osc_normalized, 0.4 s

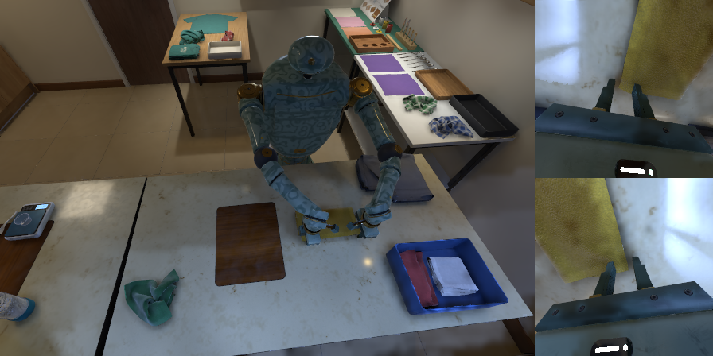R 617 -43 32, -9 -1 -100, 100 3 -9, 31. L 607 182 32, -10 0 -99, -99 -2 10, 31. Base. Camera 1018 -240 981, -61 5 -79, 9 100 -1

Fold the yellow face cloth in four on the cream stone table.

[-0.002, 0.002, -0.037, 0.000, 0.000, 0.000, 0.44, 0.000, -0.004, -0.035, 0.000, 0.000, 0.000, 0.44, 0.000, 0.000, 0.000]
